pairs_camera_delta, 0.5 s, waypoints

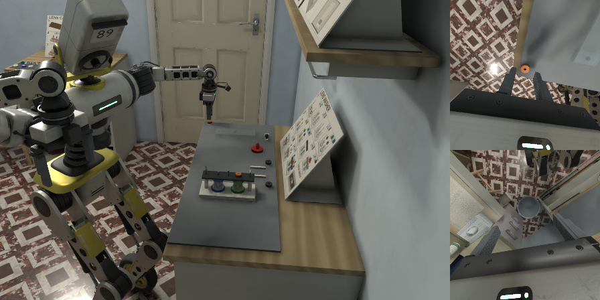R -352 40 841, -2 87 50, 49 -43 76, 110. L -73 -165 1754, -2 87 49, -9 49 -87, 37. Base. Camera 1539, 2 -87 -50

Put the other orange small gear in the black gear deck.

L: position x=+1 y=+24 z=+13 rotation rx=+0.0 ry=+0.0 rz=+0.0 | base forward=+0 left=+0 turn_left=+0.0
